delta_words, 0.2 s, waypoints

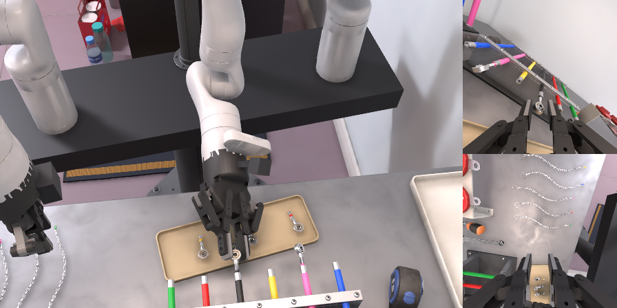R -258 593 290, 0 100 0, -29 0 96, 27. L -1 710 324, 11 14 -98, -77 -61 -17, 25. Camera 1609, -1 82 57, 100 1 0

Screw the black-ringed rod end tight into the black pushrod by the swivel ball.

R right 0 tipaway 0 L down 2 near 1 tipnear 1 ccw 2 tipleft 13
